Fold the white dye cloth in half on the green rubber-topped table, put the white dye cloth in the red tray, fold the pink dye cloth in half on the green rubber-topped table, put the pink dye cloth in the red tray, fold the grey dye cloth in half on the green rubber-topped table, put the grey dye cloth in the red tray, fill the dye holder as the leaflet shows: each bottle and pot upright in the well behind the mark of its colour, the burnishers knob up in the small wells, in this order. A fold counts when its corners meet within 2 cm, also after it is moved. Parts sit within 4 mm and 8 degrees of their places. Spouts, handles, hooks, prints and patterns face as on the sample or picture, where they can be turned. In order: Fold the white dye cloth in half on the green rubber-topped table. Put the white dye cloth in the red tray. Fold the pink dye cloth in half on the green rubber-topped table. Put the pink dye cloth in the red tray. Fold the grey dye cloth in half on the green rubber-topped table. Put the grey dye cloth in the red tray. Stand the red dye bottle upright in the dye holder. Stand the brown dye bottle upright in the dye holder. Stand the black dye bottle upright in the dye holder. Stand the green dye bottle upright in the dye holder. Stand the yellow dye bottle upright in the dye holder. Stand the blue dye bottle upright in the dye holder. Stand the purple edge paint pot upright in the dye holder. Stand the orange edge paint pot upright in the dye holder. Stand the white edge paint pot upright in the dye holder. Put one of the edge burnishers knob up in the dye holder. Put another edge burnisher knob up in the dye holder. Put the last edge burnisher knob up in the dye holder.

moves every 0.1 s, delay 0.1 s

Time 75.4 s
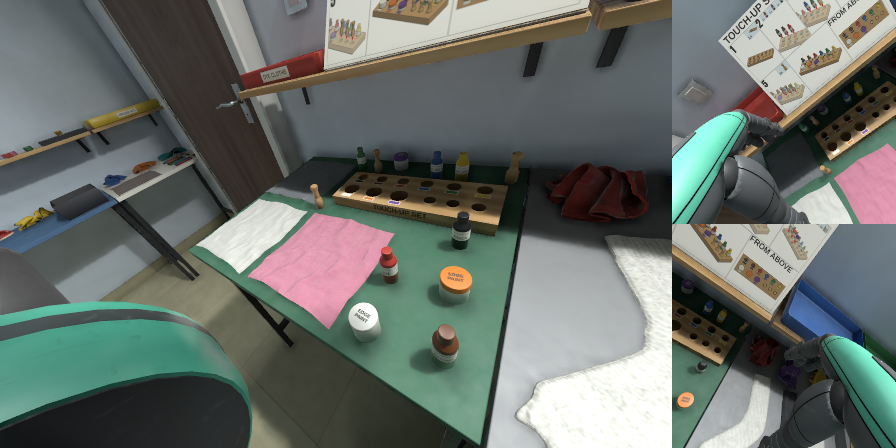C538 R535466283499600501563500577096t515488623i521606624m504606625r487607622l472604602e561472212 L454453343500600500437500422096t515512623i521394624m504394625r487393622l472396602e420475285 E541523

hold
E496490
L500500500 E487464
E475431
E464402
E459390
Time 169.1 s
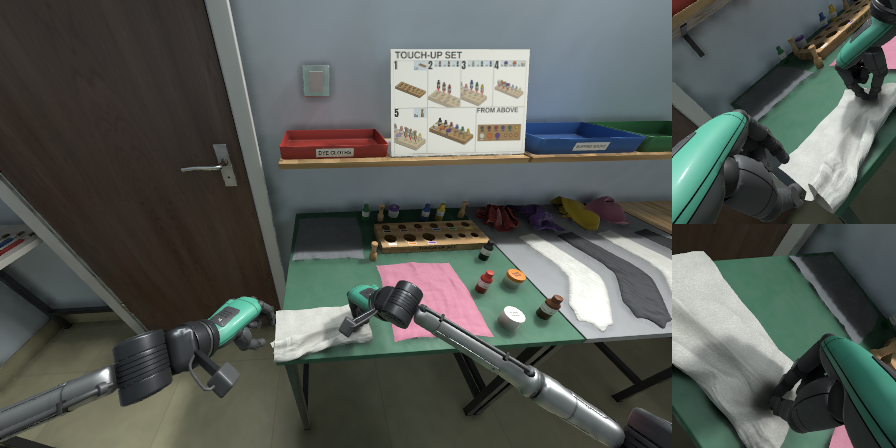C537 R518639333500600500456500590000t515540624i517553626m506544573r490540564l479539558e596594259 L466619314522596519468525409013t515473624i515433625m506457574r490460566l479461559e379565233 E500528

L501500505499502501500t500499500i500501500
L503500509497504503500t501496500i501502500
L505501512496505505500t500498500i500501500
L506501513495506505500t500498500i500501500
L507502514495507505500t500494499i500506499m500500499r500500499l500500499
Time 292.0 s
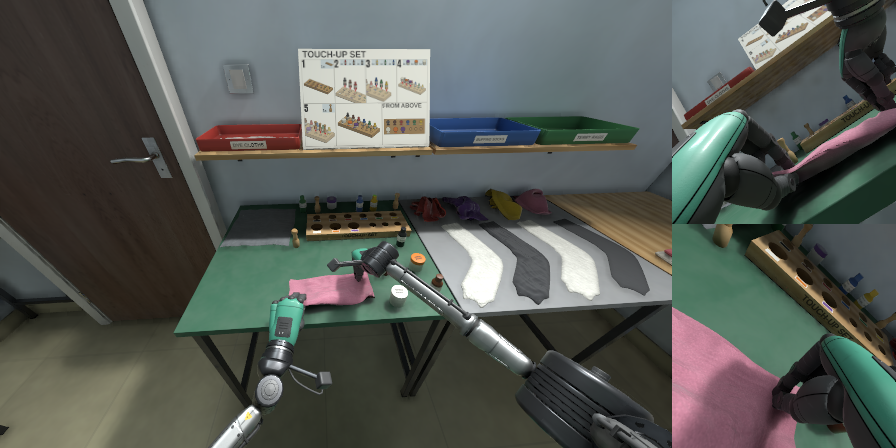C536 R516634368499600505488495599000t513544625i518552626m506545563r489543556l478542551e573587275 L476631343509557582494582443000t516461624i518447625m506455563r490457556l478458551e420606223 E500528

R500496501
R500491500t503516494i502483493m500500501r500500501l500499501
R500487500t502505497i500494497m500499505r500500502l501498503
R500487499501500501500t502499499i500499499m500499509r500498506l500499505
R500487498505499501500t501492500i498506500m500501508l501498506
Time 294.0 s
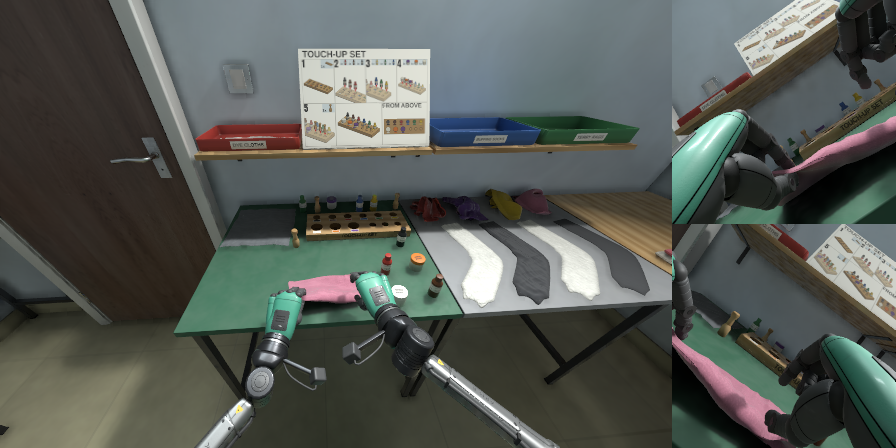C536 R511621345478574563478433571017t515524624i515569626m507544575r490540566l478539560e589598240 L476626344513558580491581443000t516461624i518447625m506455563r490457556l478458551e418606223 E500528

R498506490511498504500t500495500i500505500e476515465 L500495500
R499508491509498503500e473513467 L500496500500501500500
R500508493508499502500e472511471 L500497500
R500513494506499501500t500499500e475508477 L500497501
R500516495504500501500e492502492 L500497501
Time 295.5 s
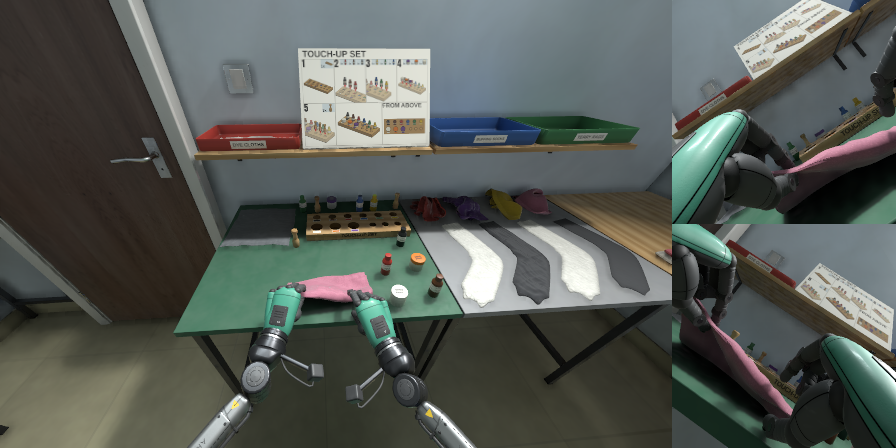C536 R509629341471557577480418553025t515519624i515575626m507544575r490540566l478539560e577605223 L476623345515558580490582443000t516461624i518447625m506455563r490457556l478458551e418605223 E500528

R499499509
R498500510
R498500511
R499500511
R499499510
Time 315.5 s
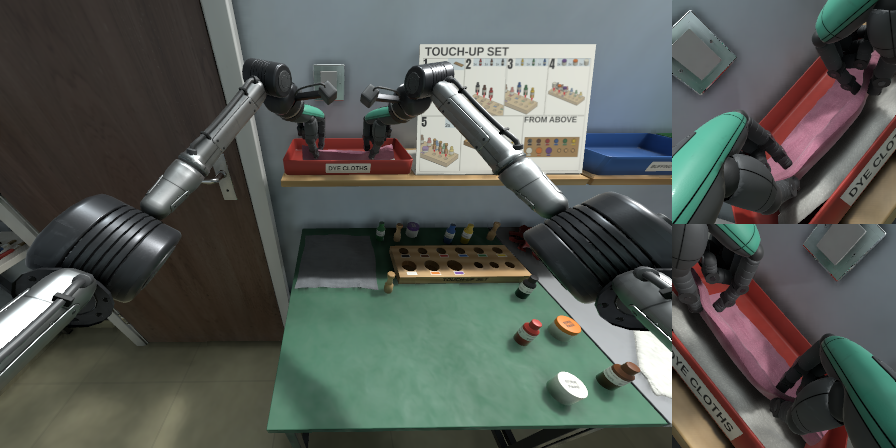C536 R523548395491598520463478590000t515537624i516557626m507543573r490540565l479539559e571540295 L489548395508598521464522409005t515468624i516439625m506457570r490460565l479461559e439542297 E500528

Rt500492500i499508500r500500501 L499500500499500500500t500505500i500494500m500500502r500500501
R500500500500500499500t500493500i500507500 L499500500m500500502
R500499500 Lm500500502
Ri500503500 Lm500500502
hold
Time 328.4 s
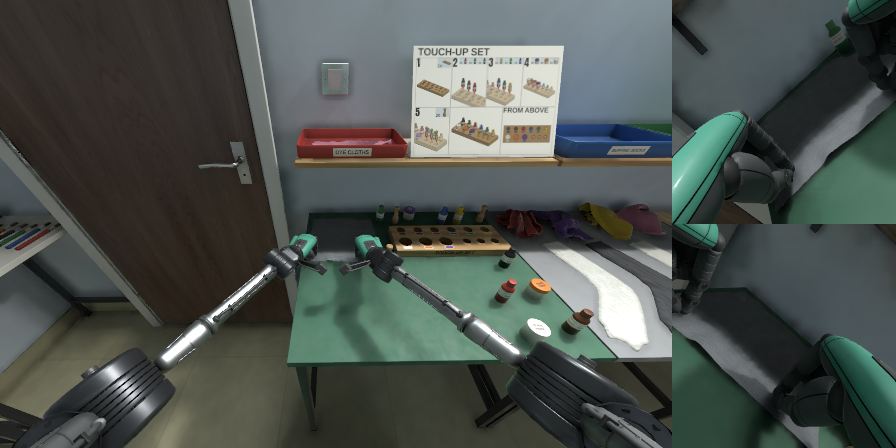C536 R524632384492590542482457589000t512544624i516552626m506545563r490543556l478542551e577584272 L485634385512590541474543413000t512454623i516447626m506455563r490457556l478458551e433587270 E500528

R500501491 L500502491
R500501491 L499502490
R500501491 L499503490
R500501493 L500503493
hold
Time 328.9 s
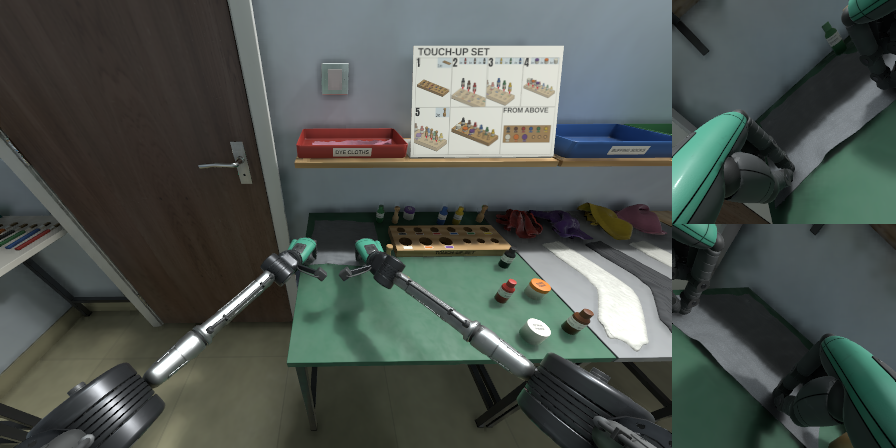C536 R523632379492590542482457589000t511544624i517551625m506545563r490543556l478542551e580587268 L485634380512590541474543414000t512454623i516447626m506455563r490457556l478458551e430590266 E500528

hold
hold
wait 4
R499495500 L500495499
R498488500t505513495i503484494m500500502r500499501l501499501 L500489499t505490496i503516494m500500501r500500501l501501501
R498486501499501501500t505503498i501496498m500499506r500499504l501498503 L499484499t504499499i501506497m500500502r500501504l501502503
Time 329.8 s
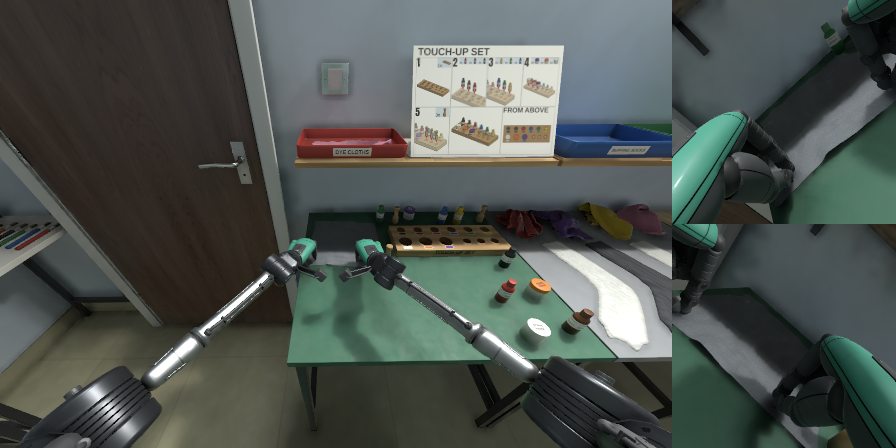C536 R523630379492591541482458589000t511543624i517550625m506545563r490543556l478542551e581586268 L485632379512591541474542413000t512455623i517447626m506455563r490457556l478458551e430589266 E500528

R498489501497501502500t504500500i500501500m500498508r500499506l501497506 L498485498501500499500t503504501i500499500m500501506r500502508l500501505
R497492501495502502500t503494500i499508500m500500506r500498508l501498507 L496486495502499499500t502509501i498493500m500503509r500501505l501502507
R495494502494502502500t502497500i500504500m500500506l500499505 L493487490502499499500t501504501i499497500m500502506l500501505
R494496502493503503500t502493500i499508500 L488488484502500499500t501507500i499494500m500501504r500500502l501501503
R493495503492503503500t500498500i499503500m500500502r500500502l500500501 L484488479502500499500t500502500i500498500m500499502
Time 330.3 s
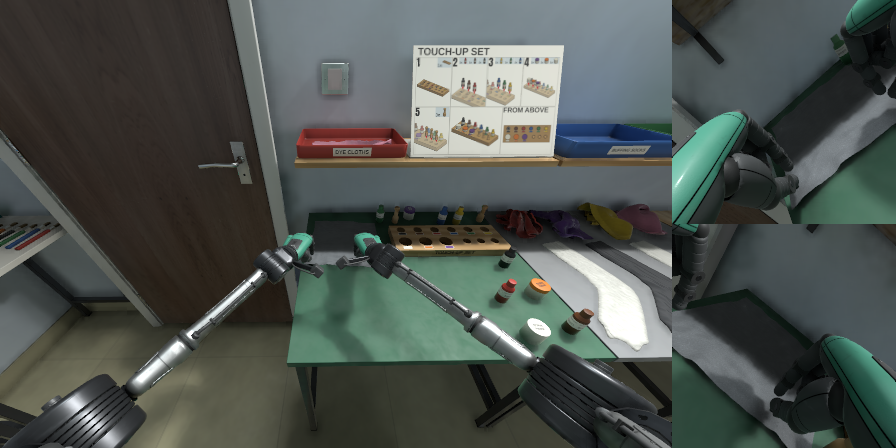C536 R521627379489594534487465593000t515537624i516556625m506543573r490540565l479539559e579584271 L482625375513589543475545414000t515463625i516443625m506458572r490459563l479461559e424590262 E500528

R492496503492503503500t500494500i499506500m500500501 L481488474503499499500t500506500i499494500l500500501
R491496504491503504500t500497500i499503500 L480489471503499499500t500502500i500498500r500500502
R491498504491504504500t500494500i499506500 L480490470503500499500t500506500i499494500m500499501
R490498504491504504500t500498500i499503500 L482490470503500499500t501502500i500498500m500500501r500501501
R490500504492503503500t500495500i499505500 L484490471503500499500t500505500i499495500
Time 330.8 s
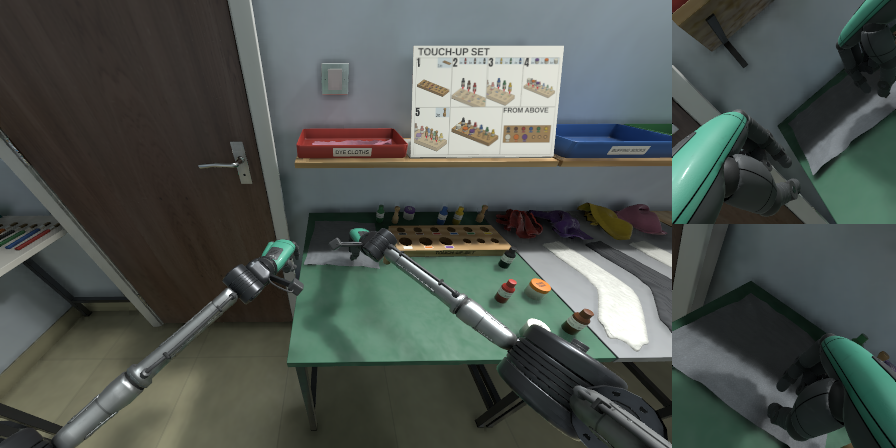C536 R516626381484597519495480598008t515530624i515563625m506544574r490540566l479539559e573580277 L472619361514586548477550417008t515470624i515437625m506456574r490459566l478461560e411592247 E500528

R489501504493503503500t500498500i500502500 L485491472503500499500t500501500i500498500e479496474
R490503504493503502500t500496500i500504500 L486492473503500499500t500504500i500495500e480495474
R491504504493503502500 L488493474503500499500t500502500i500498500e484495474
R492504504494503502500t501497500i500504500 L492495476503500499500t500504500i500496500
R494505502495503502500t501497500 L494496477t500502500
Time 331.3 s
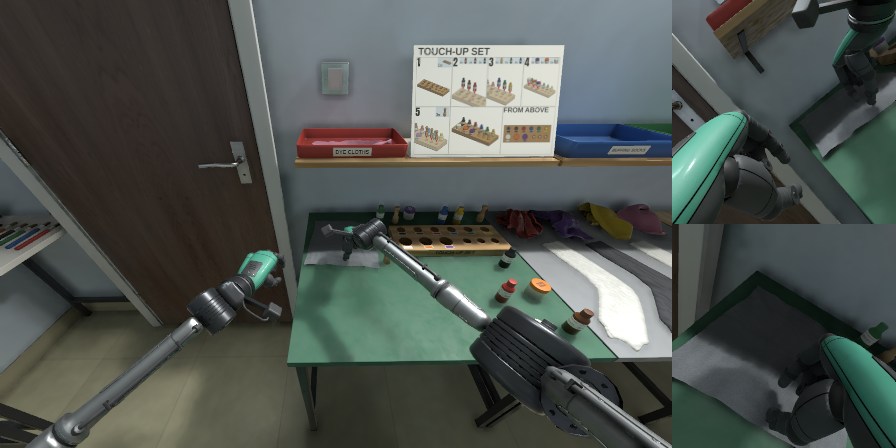C536 R511627383481598507501493600014t515526624i515567625m506544574r490540566l479539559e564576281 L465614347515583553478556420013t515473624i515433625m506457575r490460566l478461560e402590233 E500528

R496506501496502502500 L497499479501500500500t500502500
R498506501t500499500 L498499482501500500500
R499509501499501500500 L499500484501500500500
R500511500 L500500485
R499507500500500500500 L500500491
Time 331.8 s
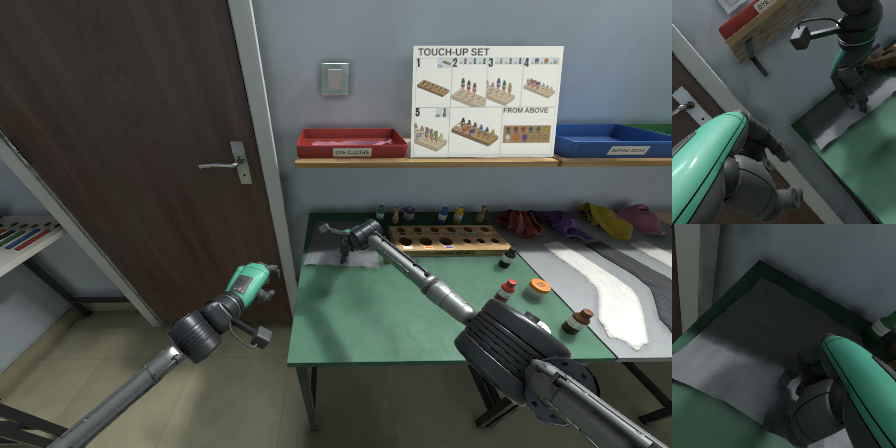C536 R510632383479598504503497600017t515524624i515569625m506544574r490540566l479539559e559575282 L464614338515582555478557421016t515475624i516431625m506457575r490460566l478461560e400590224 E500528

hold
hold
R501500500
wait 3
R501501500
hold
hold
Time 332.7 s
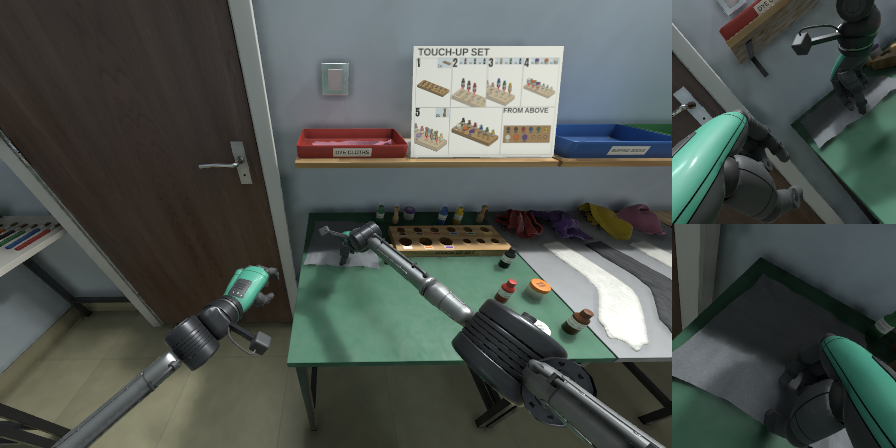C536 R510633383479598504503497600017t516525624i515569625m506544574r490540566l479539559e559575282 L464614337515582555478557421016t515475624i516431625m506457575r490460566l478461560e400590223 E500528

hold
R500501500t499500500
hold
R500502500
hold
Rt498499500
L500500500
R500503500
hold
Rt498500501
R500502500
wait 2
Rt498499500
hold
Rt499501500i500498500
R501503500498499500500t500506499i500497500
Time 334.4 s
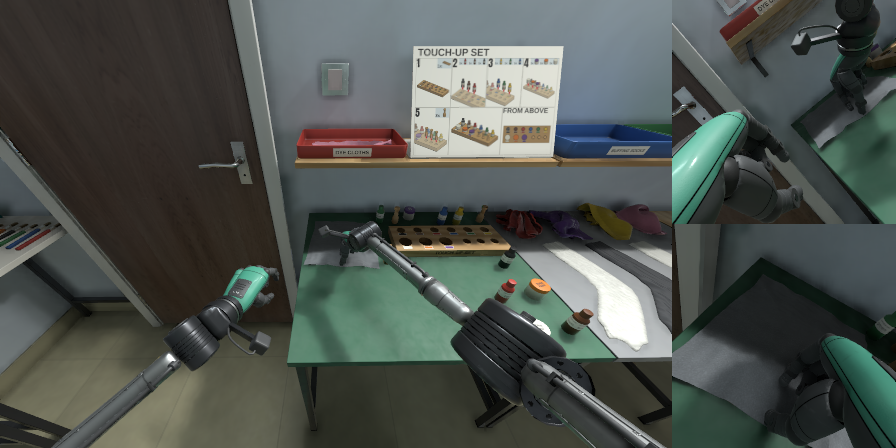C536 R510632383479598504503497600017t515525625i515569625m506544574r490540566l479539559e559575282 L464614337515582555478557421016t515475624i516431625m506457575r490460566l478461560e400590223 E500528

R501503501496499500500t500504499i500499500
R500502501495499500500t500504499i500498500
R500502501495499500500t500509498i501493498m500500498r500500498l500501499
Rt501514497i502488497m500500497r500500497l501500497
Rt501515495i502484495m500500497r500500497l501500497
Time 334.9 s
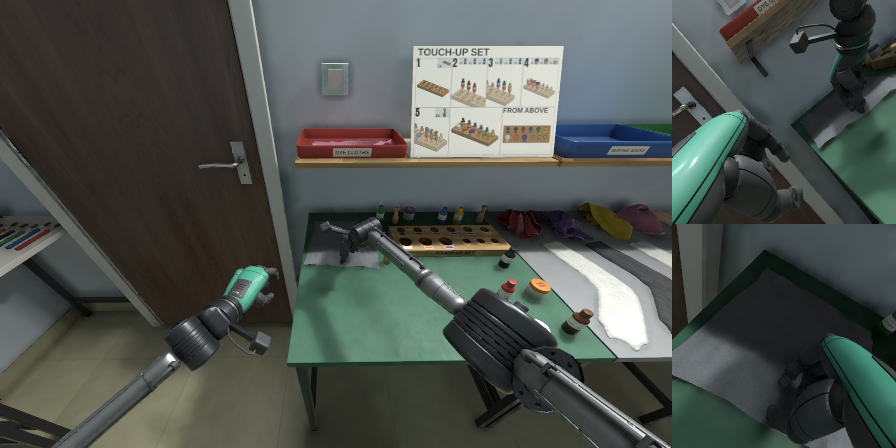C536 R510633383479598496501504600004t516534623i516563624m506543572r490540564l479539558e555571284 L464614337515582555478557421016t515475624i516431625m506457575r490460566l478461560e400590223 E500528

R499501499t501511496m500500497r500500497l501501497
Rt499494503i498506503m500500503r500500503l500500503
Rt498492504i498507504l500500503
Rt499494503i499505503
Rt500502501i500500502
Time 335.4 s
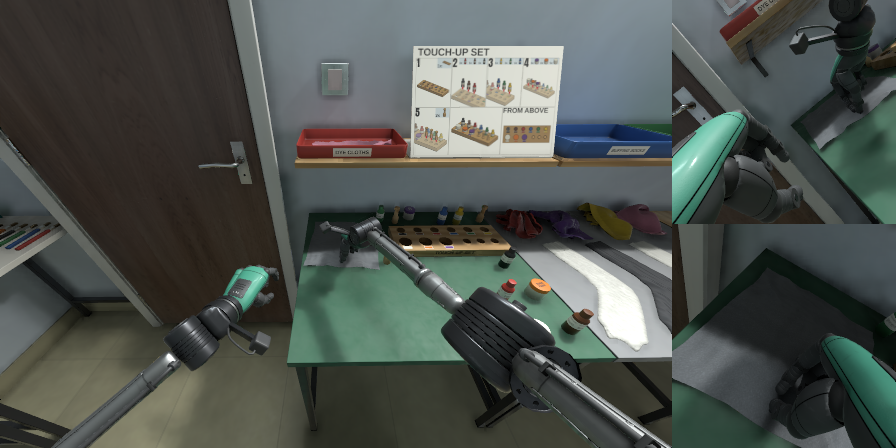C536 R510633383479598496501504600001t515535624i516558624m507543574r490540566l479539559e555571284 L464614337515582555478557421016t515475624i516431625m506457575r490460566l478461560e400590223 E500528

Ri500499501
R500502500t500504500i500498501
R500503500t500504500i500496500
Rt500504500
Rt500504500i501496500
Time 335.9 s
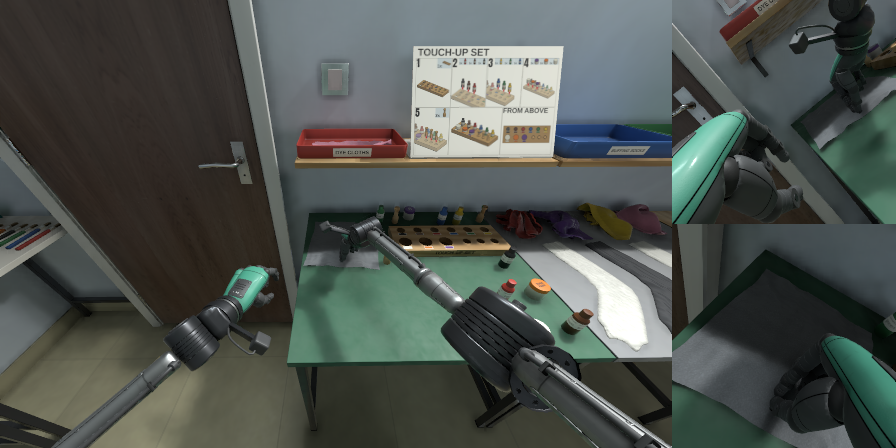C536 R510633384479598497501504600000t515540624i516554626m506543574r490540566l479539559e555571284 L464614337515582555478557421016t515475624i516431625m506457575r490460566l478461560e400590223 E500528

Rt500504500i501495499
Rt500505500i501495499
R500500500500500500500i501494499
R499498498502500498500t500505500i500499500
R499497497505499495500t501507497i501492497m500500499r500500499
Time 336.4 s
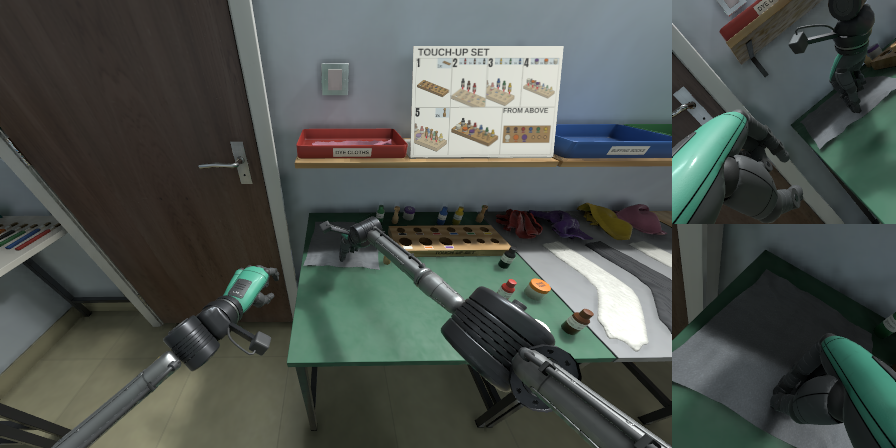C536 R510633384479598497501504600000t515542625i517553626m506543574r490540566l479539559e555571284 L464614337515582555478557421016t515475624i516431625m506457575r490460566l478461560e400590223 E500528

R499493496507499493500t501515494i502486494m500500497r500500497l500500498
R499489496509499492500t502522492i504478491
R498488496510499491500t502521492m500500497r500500497l501500497
R498488496511499492500m500500497r500500497
R498490497509499493500t502507497i501493497m500500497r500500497l501501498
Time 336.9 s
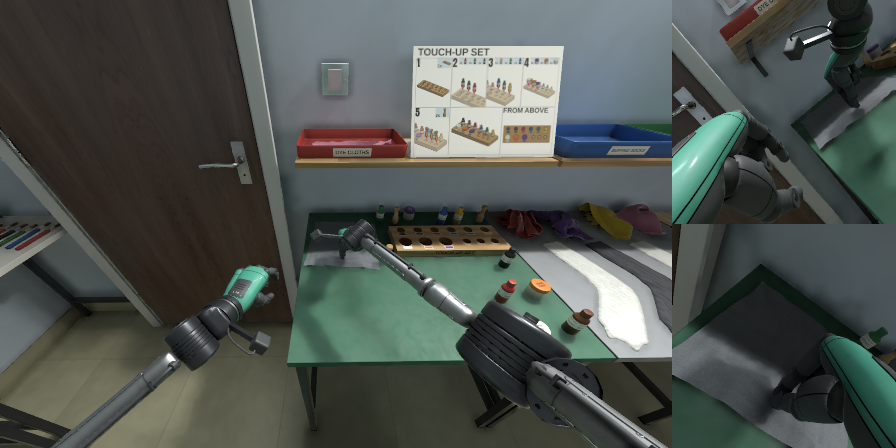C536 R509627382494599514499486599000t513543625i517551626m507544570r490540562l479539556e562576281 L464614337515582555478557421016t515475624i516431625m506457575r490460566l478461560e400590223 E500528

R500493498507500494500t502503498i501497499m500500497r500501498l500501498
Rt502502498i501498499m499500500r500501500l500501500
R500499499501500499500t501504498i501495499m500500502r500501501l500500501
Rt501505498m500500501
Rr499500500l500499500
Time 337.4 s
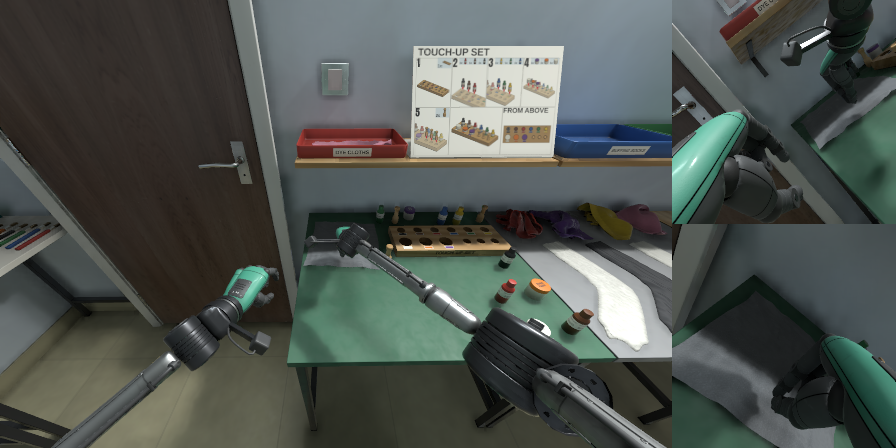C536 R509626382499598520498480598000t514541624i517552626m506544570r490541562l479540556e563577280 L464614337515582555478557421016t515475624i516431625m506457575r490460566l478461560e400590223 E500528

Rt501502499i500499500l500500499
R500499500t512506498i499511502m500499505
Rt534521489i498544500m499506531r500498515l501499504
Rt545535476i504574486m497545555r498519549l499503529
Rt536543464i506578472m499600534r493570555l490535548
Rt510545458i508558467m500602501r493602521l479578529
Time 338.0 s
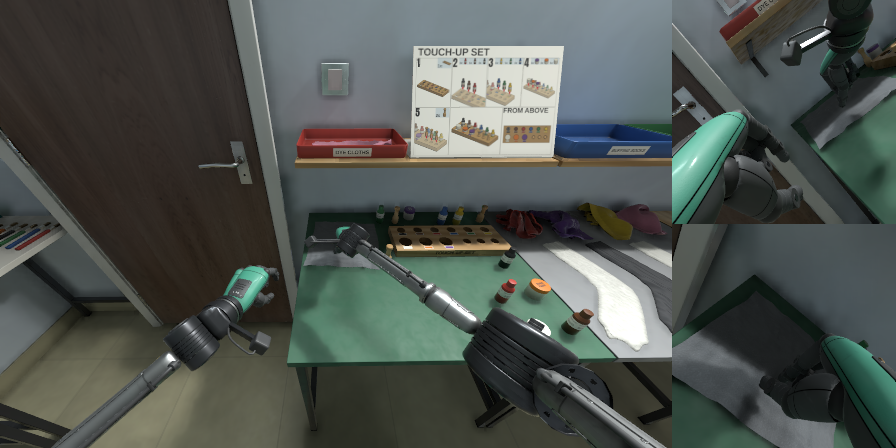C536 R509625382499598520498480598000t546558616i517587628m505550602r490538580l479537563e563577280 L464614337515582555478557421016t515475624i516431625m506457575r490460566l478461560e400590223 E500528

Rt499530470i505523481m498566478r495586489l483577504
Rt492517484i505506494l489549482
R500500500t496506494i503503496m499506494r500512490
Rt497502499r500504496l499506494 B499500500
Rt498501499i501504495 B490500500
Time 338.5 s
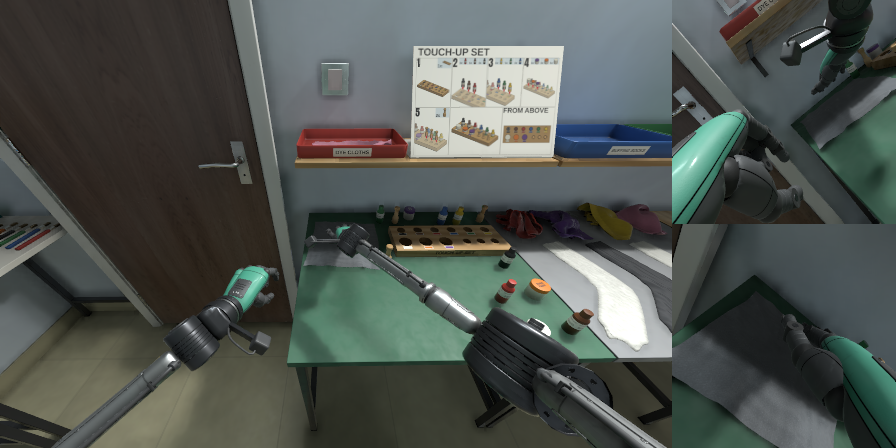C536 R509626382499598520498480598029t557603573i526642599m504653603r483643599l461621587e563577280 L464614337515582555478557421016t515475624i516431625m506457575r490460566l478461560e400590223 E500528

Rt499500502 B475499500
Rt500500501i500502498 B461499499
Ri500502497r500500499 B455498499
B458499500
Ri500500499r500500499 B470499500
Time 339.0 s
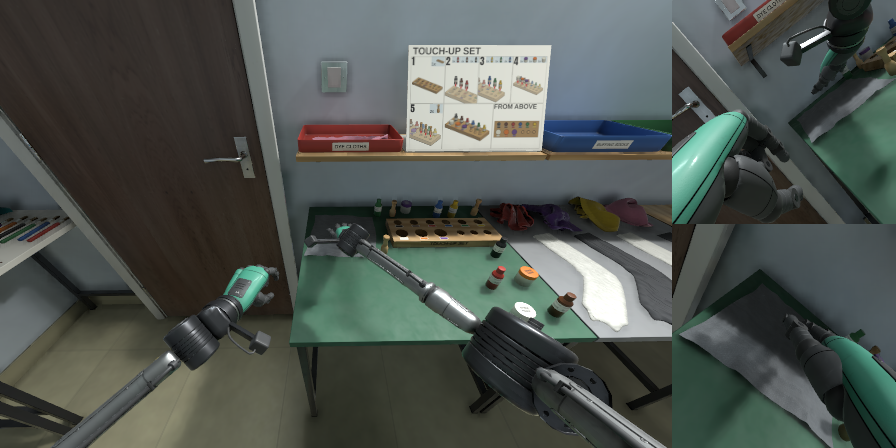C537 R506629382499598520497480598030t556604574i527644596m504654602r483645598l460623585e559580281 L460617337515582555479557421016t515475624i516431625m506457575r490460566l478461560e396593223 E500528

Ri500499501r499500500
Rr500500501
Ri500499501
hold
hold
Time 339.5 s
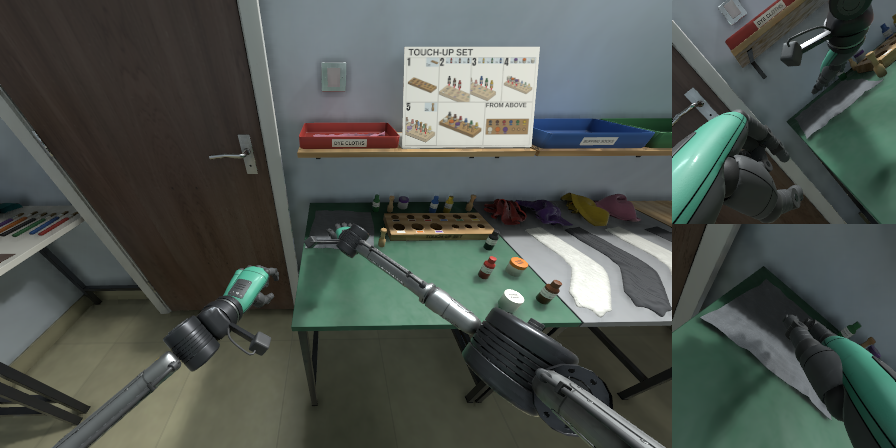C536 R506629389499598519498481598029t556604574i527643597m504654602r482645597l460623585e559580287 L460617344515582554478557420016t515475624i516431625m506457575r490460566l478461560e396593230 E500528

Rr500501499
hold
hold
Rr500501499
hold
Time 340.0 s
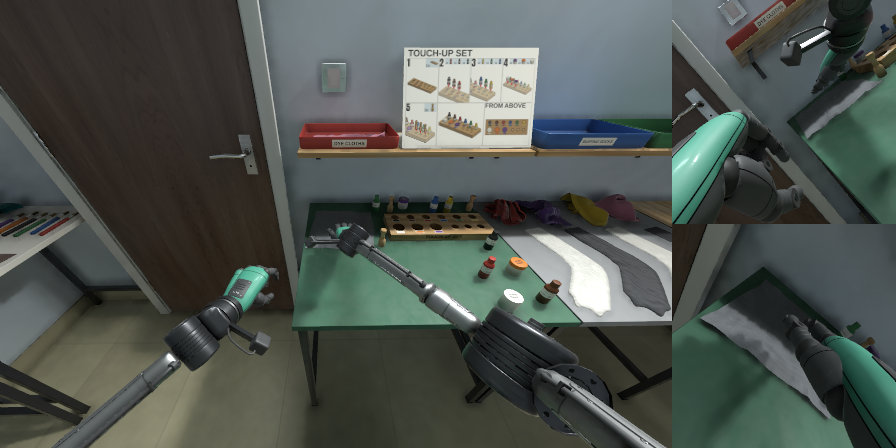C536 R506628388499598520498480598029t556604574i527643597m504654602r482646596l460623585e559580287 L460617344515582555478557421016t515475624i516431625m506457575r490460566l478461560e396593230 E500528

hold
R500501500
R499504500
R498505500
R498505500
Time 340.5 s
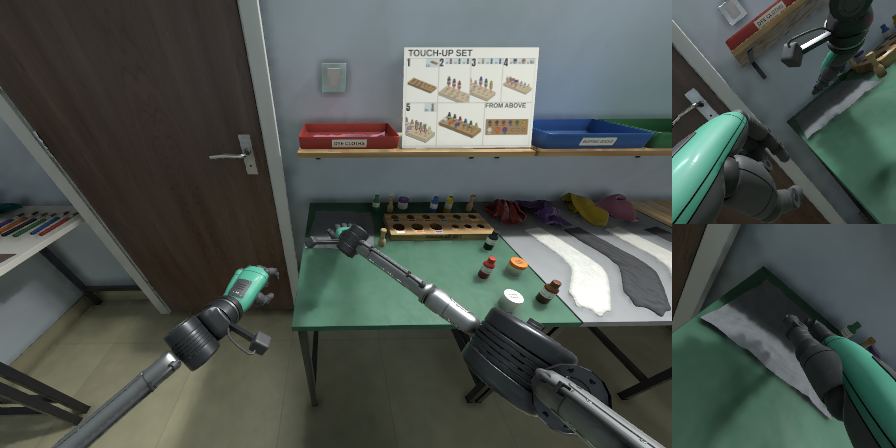C536 R505629388499598520498480598029t556604574i527643597m504654602r482647596l460623585e558580287 L460617343515582555478557421016t515475624i516431625m506457575r490460566l478461560e396593230 E500528

R498505501500500499500
R498506501
R499505501
R499505500499501500500
R499505500
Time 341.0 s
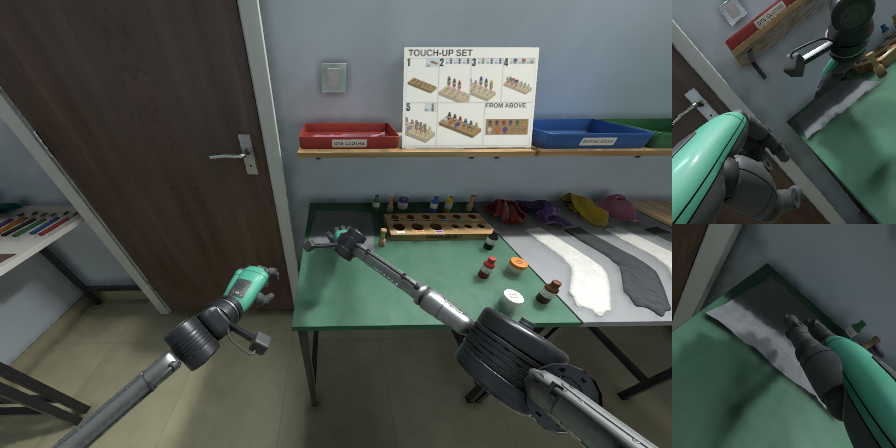C536 R505632389500598520498480598029t556604574i527643597m504654602r482647596l460623585e556580287 L460617343515582555478557421016t515475624i516431625m506457575r490460566l478461560e396593230 E500528

R498505500
R498505501500500499500
R499505501
R499505501
R498505500
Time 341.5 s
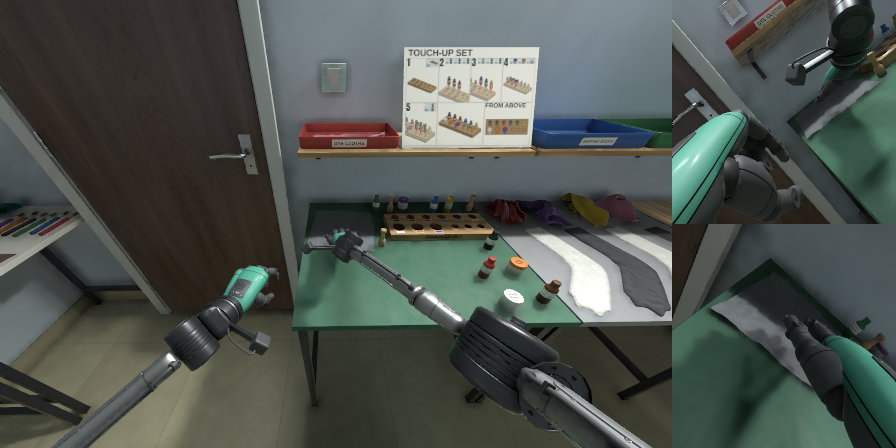C536 R504635389501598519498481598029t556604574i527643597m504654602r482647596l460623585e553579287 L460617343515582555478557421016t515475624i516431625m506457575r490460566l478461560e396593230 E500528

R498505500
R499505500
R499505501500501499500
R498505501
R498505501
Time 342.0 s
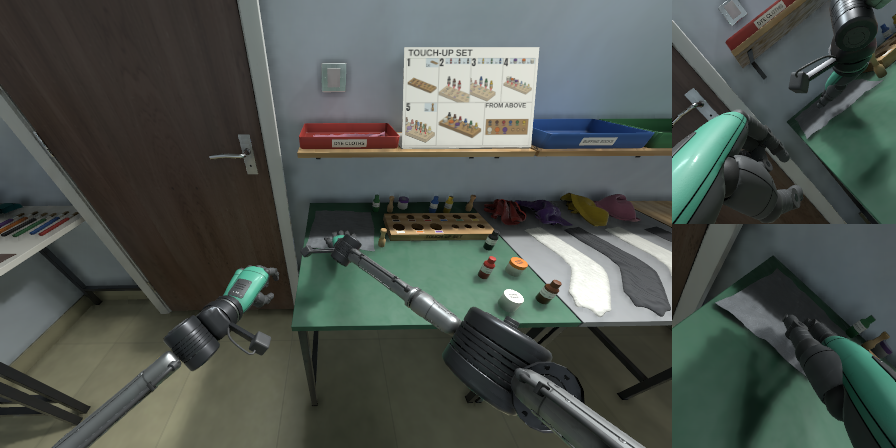C536 R503638389502598519499481598029t556604574i527643597m504654602r482647596l460623585e551579287 L460617343515582555478557421016t515475624i516431625m506457575r490460566l478461560e396593230 E500528

R499506500
R498505500499500500500
R498505500
R498505501
R499506501500500499500
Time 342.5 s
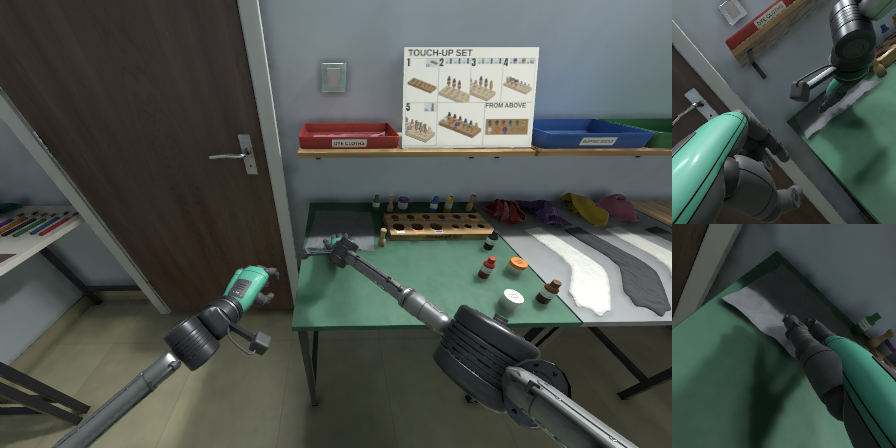C536 R502641389502598518499482598029t556604574i527643597m504654602r482647596l460623585e548578287 L460617343515582555478557421016t515475624i516431625m506457575r490460566l478461560e396593230 E500528

R498505501
R499504500
hold
hold
hold
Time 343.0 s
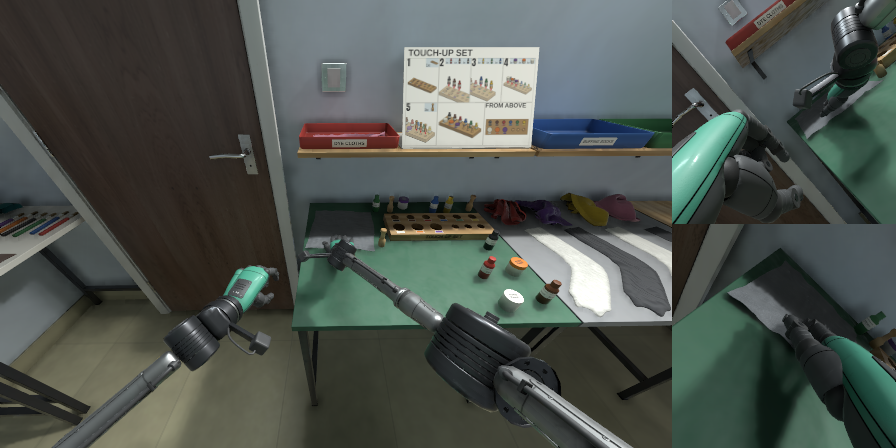C536 R502643390503598518499482598029t556604574i527643597m504654602r482647596l460623585e545578287 L460617343515582555478557421016t515475624i516431625m506457575r490460566l478461560e396593230 E500528

hold
R500501500
hold
R499501500
R499501500
R500501500
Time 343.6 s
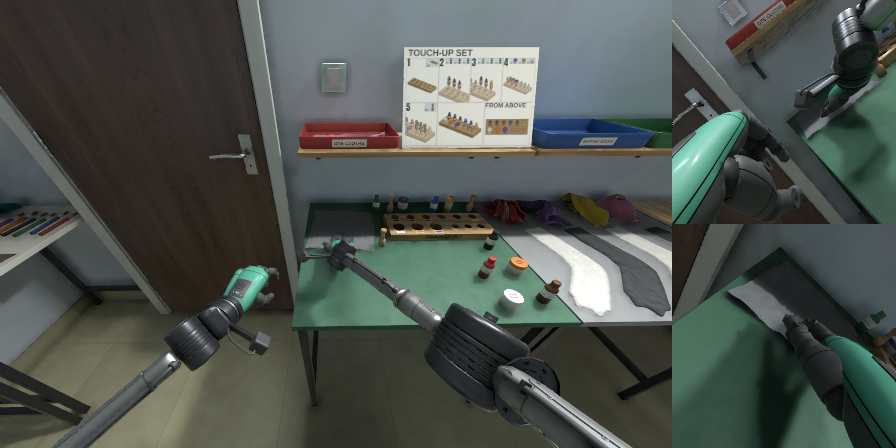C536 R502644390503598517499483598029t556604574i527643597m504654602r482647596l460623585e544578287 L460617343515582555478557421016t515475624i516431625m506457575r490460566l478461560e396593230 E500528

R500501500
R500502500
R500502500
R500502500
hold
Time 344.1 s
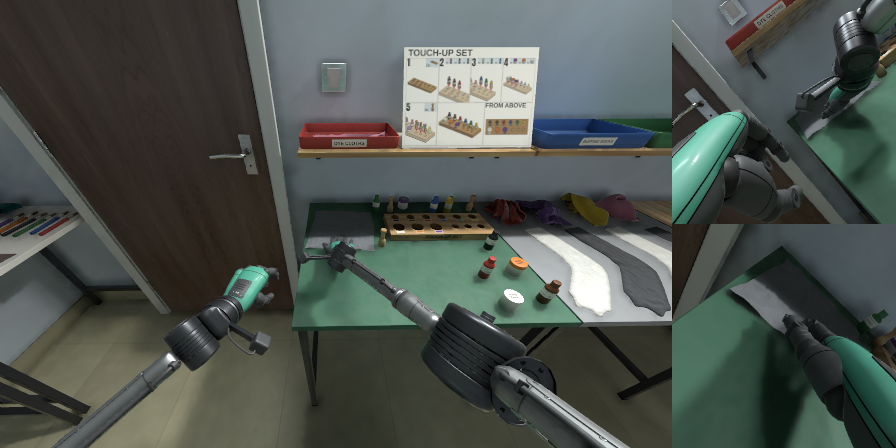C536 R502645390503598517499483598029t556604574i527643597m504654602r482647596l460623585e543577287 L460617343515582555478557421016t515475624i516431625m506457575r490460566l478461560e396593230 E500528

hold
R501501500
hold
hold
hold
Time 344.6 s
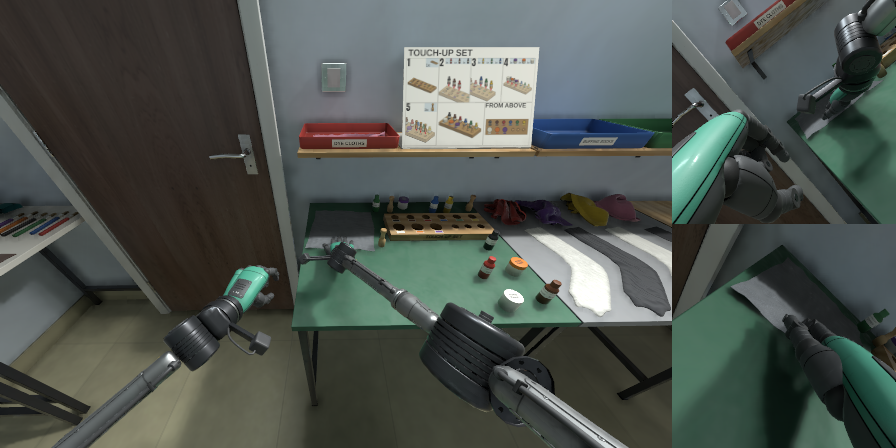C536 R502646390503598518499482598029t556604574i527643597m504654602r482647596l460623585e543577287 L460617343515582555478557421016t515475624i516431625m506457575r490460566l478461560e396593230 E500528

R500500498
R500501496
R500502494
R499501494
R499501494
R500501494m501499500
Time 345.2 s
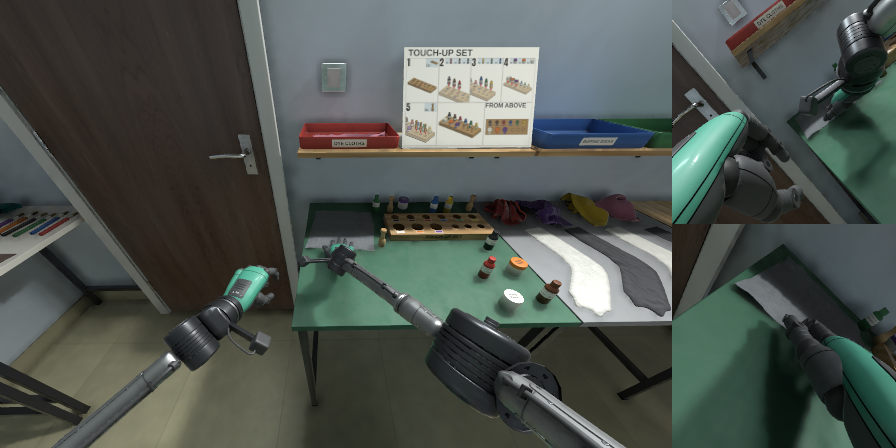C536 R501646388503598518499482598030t556604574i527643597m504654602r482647596l460623585e545579286 L460617343515582555478557421016t515475624i516431625m506457575r490460566l478461560e396593230 E500528

R500502493
R500502493
R500501494500499500500m500499502
R500501494
R499502494m500498503
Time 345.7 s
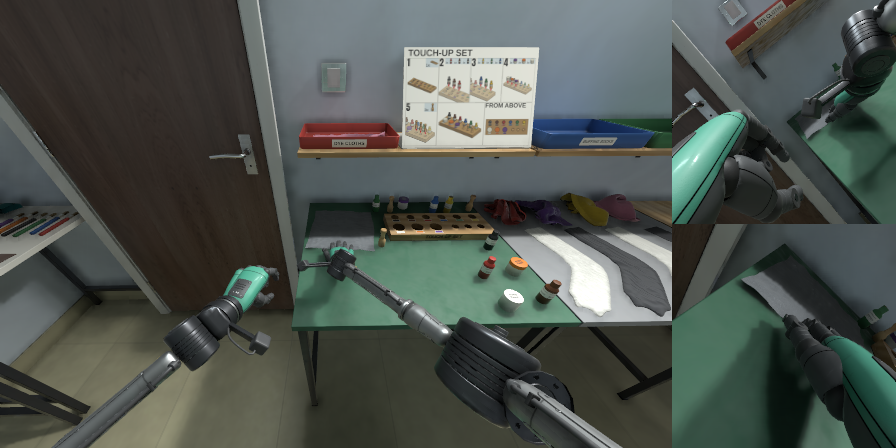C536 R501647385503598518498482598030t556604574i527643596m504655600r482647596l460623585e550583284 L460617343516582555478557421016t515475624i516431625m506457575r490460566l478461560e396592230 E500528

R499502494m500497504
R500501494
R500502493499499500500m501496505
R500502493m501495505
R500502493
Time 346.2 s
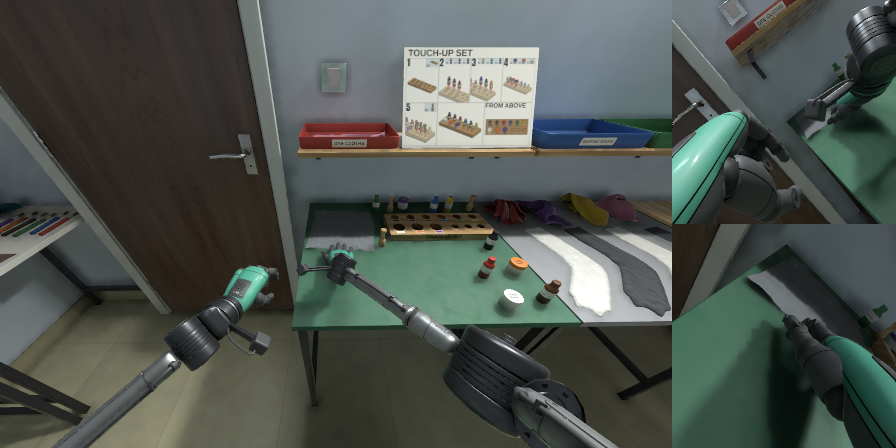C536 R501647382503598518497482598031t556604574i527644596m504656599r482647596l460623585e552585283 L460617343515582555478557421016t515475624i516431625m506457575r490460566l478461560e396593230 E500528

R500502493i500499502m501494506
R499502493m501494507
R499503493
R499503493m500493508
R500503494
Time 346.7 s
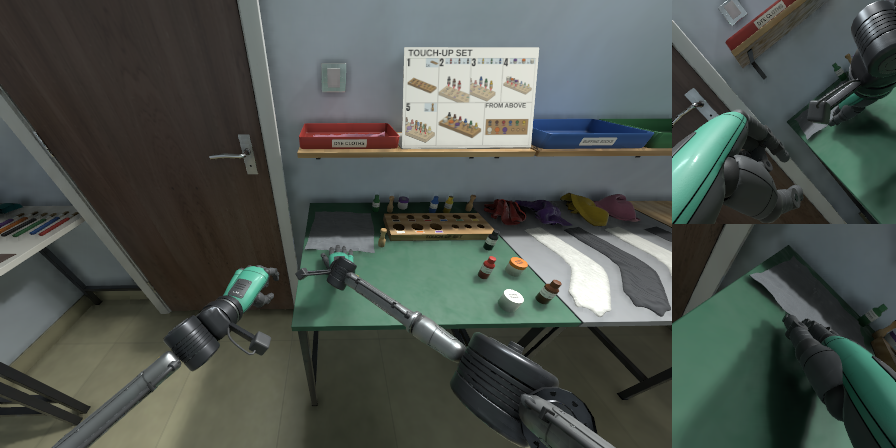C536 R501647379503598519497481598031t556604574i526644596m504655599r482647596l460623585e554587281 L460617343515582555478557421016t515475624i516431625m506457575r490460566l478461560e396593230 E500528

Ri501498502
Ri501498502m501492509
Rm501491509
Ri500498503m501491510
R500498500499500500500
R500496500498499500500i500498502m501491510
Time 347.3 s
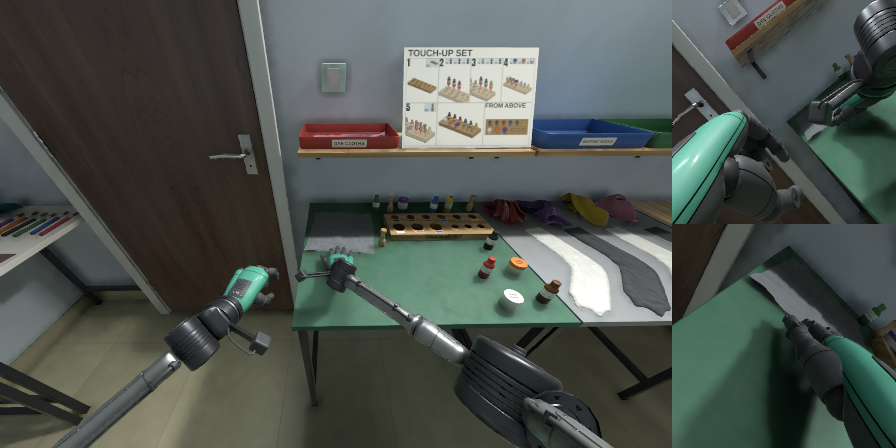C536 R501647378503598519497481598030t556604574i527644597m504654601r482647596l460623585e555587281 L460617343515582555478557421016t515475624i516431625m506457575r490460566l478461560e396593230 E500528

R501494502
R501491503497499500500
R501491506i500503496m500495505
R500493509m500498502
R500496512m499504496
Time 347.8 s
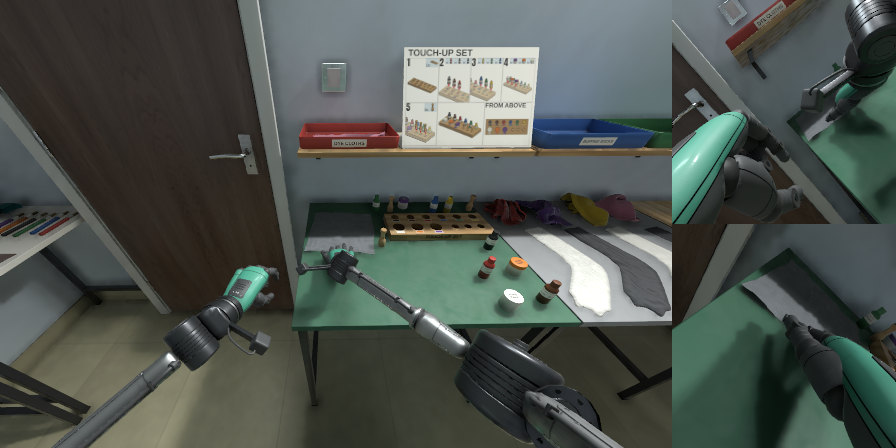C536 R501643380503599517496484599024t556604574i526640601m505646609r482647596l460623585e555585283 L460617343515582555478557421016t515475624i516431625m506457575r490460566l478461560e396592230 E500528

R500499515m500506493
R500501514m500506494
R500503509500500499500m500503496
R500505504
R501508501
